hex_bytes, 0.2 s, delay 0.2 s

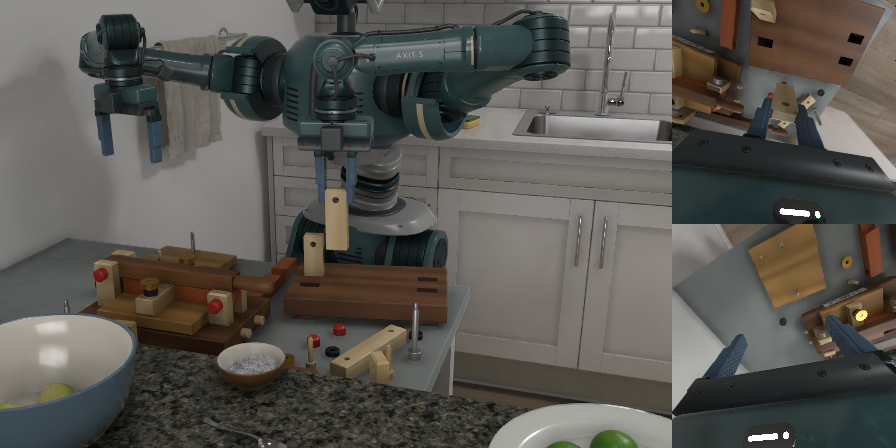R -371 292 1314, 1 100 1, 86 0 -52, 110. L -2 319 1124, 0 100 0, 99 0 -16, 33. Base. Camera 543, 0 31 95, 100 1 0

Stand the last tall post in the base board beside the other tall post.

8008008008008008000009017129768128057EEFFF800800800
